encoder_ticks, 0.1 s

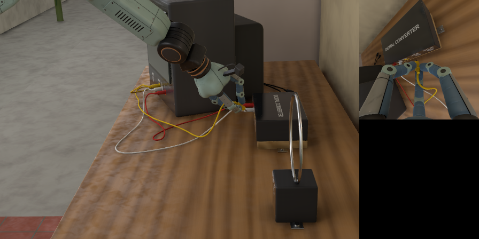R joints -14 46 76 -135 -13 -62, 706 232 110, 57 33 -75, -62 -43 -66, 6, tips 0 -15 146, 7 5 146, -8 5 146. Torso joints 252. Base. Camera 659 -1069 569, -7 93 -35, 100 6 -6
1888,2576,2914,517,1901,1344,6,0,-15,146,7,5,146,-8,5,146,252,0,0,2048

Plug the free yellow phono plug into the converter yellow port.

1846,2576,2961,520,2035,1412,0,0,-4,140,-7,-4,136,6,-4,136,252,0,0,2048
